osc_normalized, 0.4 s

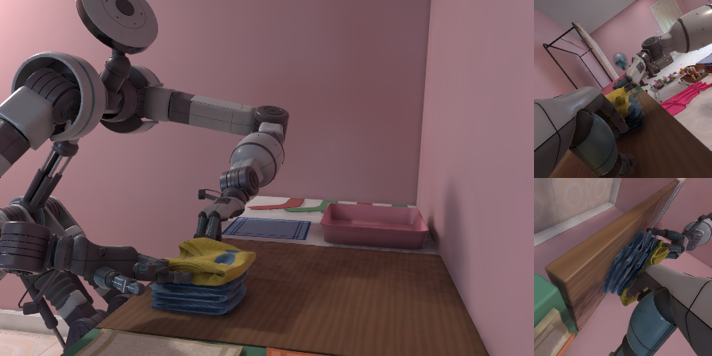R 593 -602 80, 98 -21 -8, 19 97 -13, 85, tips 21 -14 152, 22 128 153, 8 55 93. L 571 -324 39, 2 -43 -90, -6 90 -43, 40, tips 21 -28 153, 30 -88 154, 6 -88 154. Base. Camera 995 -1433 401, -25 96 -14, 97 26 3

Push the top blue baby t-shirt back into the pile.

[0.000, 0.001, 0.023, 0.000, 0.000, 0.000, -0.42, 0.000, 0.000, 0.000, 0.000, 0.000, 0.000, 0.000, 0.000, 0.000, -0.001, -0.038, 0.004, -0.012, -0.007, -0.001, 0.33, 0.000, 0.000, 0.000, 0.000, 0.000, 0.000, 0.000, 0.000, 0.000, 0.000, 0.000, 0.000]
